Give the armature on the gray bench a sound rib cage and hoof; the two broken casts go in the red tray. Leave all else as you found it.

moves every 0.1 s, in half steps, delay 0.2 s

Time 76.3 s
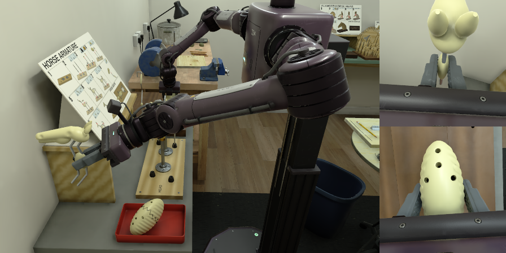C529 R477669628500591541600500500057e533557611 L436606391412542477475500597014e552542359

R501444498
R501432496500498500500
R501416488500492500500
R501408480500484500500
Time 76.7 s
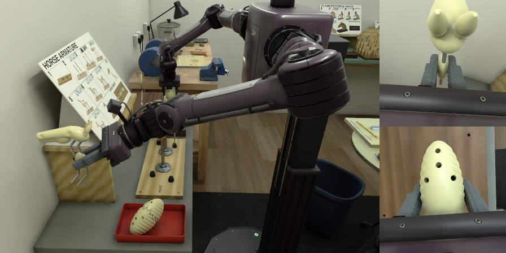C529 R477658628500591541600500500057e539554614 L436606391412542477475500597014e552542359

R500424471502476501500
R500446463502468501500
R497462458500464500500
R498470456500464500500
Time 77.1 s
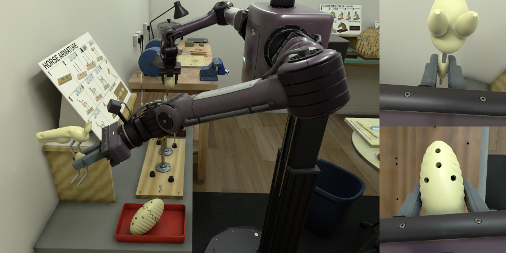C529 R477640623494591541599500515057e548552617 L436606391412542477475500597014e552542359

R497472458500464500500
R499474458500464500500
R499474456500464500500
R499474456500464500500
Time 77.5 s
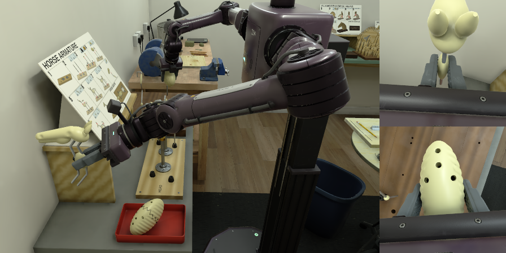C529 R475634614483591537591500542057e553552618 L436606390412542477475500597014e552542359

R499472456499466502500
R499472456499466502500
R499474456500464500500
R499474456500464500500
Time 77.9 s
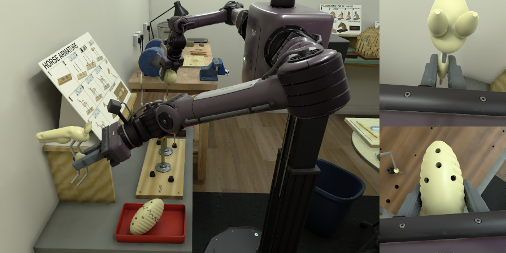C529 R475629606474591532578500562057e556552618 L436606390412542477475500597014e552542359

R499474456500464500500
R499472456500464500500
R501472457500464500500
R501474457500466500500
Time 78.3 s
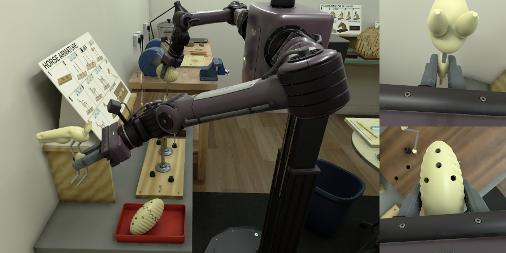C529 R474622595465591522555500584057e560553618 L436606390412542477475500597014e552542359

R501474457499466502500
R501472457499464502500
R502474455500464500500
R500474454500464500500
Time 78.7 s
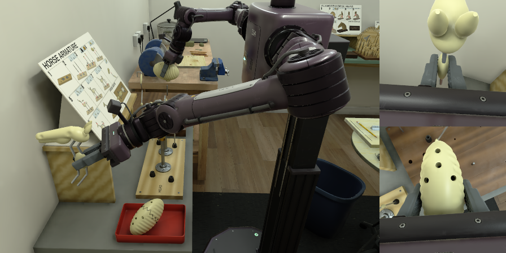C529 R474616585460591512530500595057e562553619 L436606390412542477475500597014e552542359

R502474455500464500500
R504474455500464500500
R506476454500464500500
R506478454499464502500
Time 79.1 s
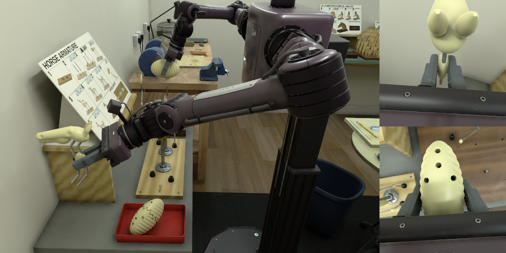C529 R473611575459591501502500600057e561552618 L436606390412542477475500597014e552542359

R509482453499466502500
R511484451500466500500
R514488448500464500500
R516492448498464499500
